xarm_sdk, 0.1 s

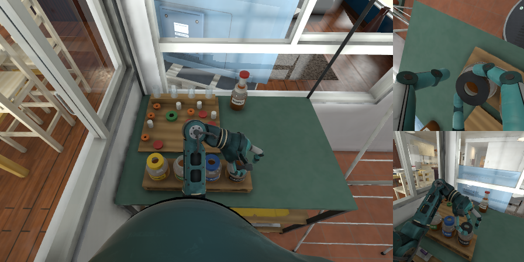R 359 -226 165, -13 -52 -84, 21 82 -54, 51, tips 0 -25 148, 31 18 153, -35 20 152. Base. Head -8 55. Camera 100 -13 761, 57 -8 -82, -14 -99 0
arm.set_servo_cartesian([359.4, -225.7, 164.8, -147.6, 0.0, 165.9])
arm.set_gripper_position(293)
arm.move_thumb(0.0, -25.0, 148.2)
arm.move_index(31.2, 18.0, 152.5)
arm.move_middle(-34.9, 20.2, 151.9)
base.move(0.0, 0.0, 0.0)
head.move(-8.0, 55.1)

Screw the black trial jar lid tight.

arm.set_servo_cartesian([360.3, -221.7, 165.7, -148.2, -0.1, 159.9])
arm.set_gripper_position(201)
arm.move_thumb(0.0, -24.9, 148.4)
arm.move_index(15.2, 8.9, 146.1)
arm.move_middle(-14.5, 7.9, 145.3)
head.move(-7.9, 55.1)
